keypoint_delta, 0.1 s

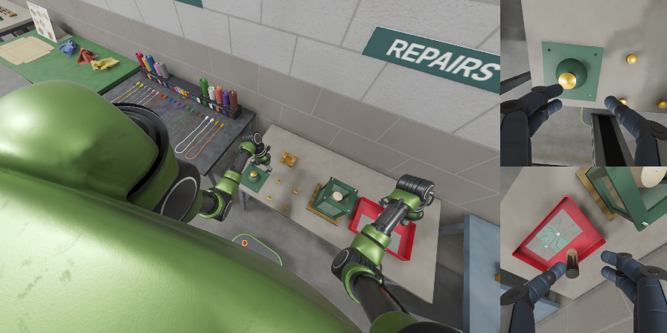R 619 747 182, 20 96 19, -36 -10 93, 46, tips 0 -32 146, 12 31 146, -12 31 146. L 61 856 455, -3 100 2, 83 3 -55, 55, tips 0 37 146, 12 -35 146, -12 -36 147. Base. Camera 1018, 0 88 48, 100 0 0

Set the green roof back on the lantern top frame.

R531487507472502474445515449t500500500i500500500m500500500 L468543514495500502503500497t500500500i500500500m500500500 B500500500
